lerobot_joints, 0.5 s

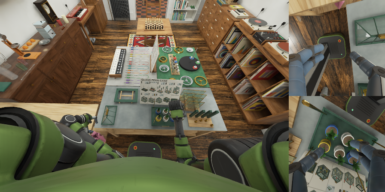R joints -6 -12 115 -34 -85 -121, 409 -244 179, -4 1 -100, -57 82 3, 55, tips 0 -37 145, 12 36 147, -12 35 147. L joints 58 -17 126 34 -101 118, 254 410 215, -14 -6 -99, 96 -26 -12, 55, tips 0 37 145, 12 -36 146, -12 -35 146. Torso joints 816. Base. Camera 98 4 986, 51 3 -86, 5 -100 0
{"right_j1.pos": -6.1, "right_j2.pos": -12.4, "right_j3.pos": 115.4, "right_j4.pos": -33.7, "right_j5.pos": -84.6, "right_j6.pos": -121.2, "right_grip.pos": 44, "right_thumb_x.pos": 0.0, "right_thumb_y.pos": -36.6, "right_thumb_z.pos": 145.2, "right_index_x.pos": 11.5, "right_index_y.pos": 36.0, "right_index_z.pos": 147.1, "right_middle_x.pos": -11.5, "right_middle_y.pos": 35.4, "right_middle_z.pos": 146.6, "left_j1.pos": 58.3, "left_j2.pos": -17.4, "left_j3.pos": 126.3, "left_j4.pos": 33.9, "left_j5.pos": -100.8, "left_j6.pos": 117.8, "left_grip.pos": 44, "left_thumb_x.pos": 0.0, "left_thumb_y.pos": 36.7, "left_thumb_z.pos": 145.1, "left_index_x.pos": 11.5, "left_index_y.pos": -35.6, "left_index_z.pos": 146.4, "left_middle_x.pos": -11.5, "left_middle_y.pos": -35.4, "left_middle_z.pos": 146.2, "t1.pos": 816.3, "forward.pos": 0.0, "left.pos": 0.0, "turn_left.pos": 0.0}

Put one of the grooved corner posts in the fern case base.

{"right_j1.pos": 15.6, "right_j2.pos": 0.8, "right_j3.pos": 108.0, "right_j4.pos": -37.6, "right_j5.pos": -98.9, "right_j6.pos": -119.3, "right_grip.pos": 44, "right_thumb_x.pos": 0.0, "right_thumb_y.pos": -36.6, "right_thumb_z.pos": 145.2, "right_index_x.pos": 11.5, "right_index_y.pos": 35.5, "right_index_z.pos": 147.2, "right_middle_x.pos": -11.5, "right_middle_y.pos": 35.5, "right_middle_z.pos": 146.6, "left_j1.pos": 58.3, "left_j2.pos": -17.4, "left_j3.pos": 126.3, "left_j4.pos": 33.9, "left_j5.pos": -100.8, "left_j6.pos": 117.8, "left_grip.pos": 44, "left_thumb_x.pos": 0.0, "left_thumb_y.pos": 36.9, "left_thumb_z.pos": 145.1, "left_index_x.pos": 11.5, "left_index_y.pos": -35.5, "left_index_z.pos": 146.5, "left_middle_x.pos": -11.5, "left_middle_y.pos": -35.7, "left_middle_z.pos": 146.2, "t1.pos": 816.3, "forward.pos": 0.0, "left.pos": 0.1, "turn_left.pos": 0.0}
